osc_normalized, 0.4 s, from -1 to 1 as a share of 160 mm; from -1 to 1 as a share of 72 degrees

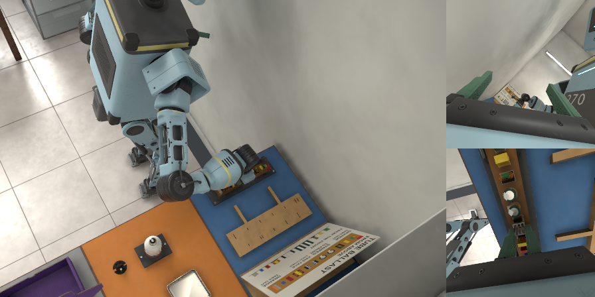R 214 -501 849, 0 0 -100, 16 -99 0, 19. L 253 93 1030, 45 -75 49, -83 -14 54, 110. Base. Camera -294 -1039 2464, 28 37 -88, 92 -38 13

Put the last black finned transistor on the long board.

[0.000, 0.000, -0.010, 0.000, 0.000, 0.000, 0.39, 0.000, 0.000, 0.000, 0.000, 0.000, 0.000, -1.00, 0.000, 0.000, 0.000]
